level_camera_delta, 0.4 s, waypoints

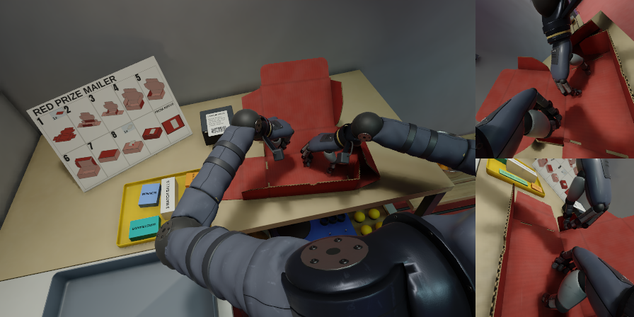R 157 722 577, -1 100 0, -84 0 55, 51, tips 15 12 124, 21 77 125, 4 79 125, -12 81 122, -28 83 109. L 41 655 603, -7 98 20, -83 5 -55, 0, tips 14 -43 124, 21 -51 125, 4 -51 125, -13 -52 122, -28 -54 109. Base. Camera 739, -10 75 66, 99 13 0

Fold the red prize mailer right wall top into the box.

R502517500499500499502t500503501i501507501m500502501r500500500 L474465524499555500519t501514501i500486500m500485501r500487500l500487500 B500500500
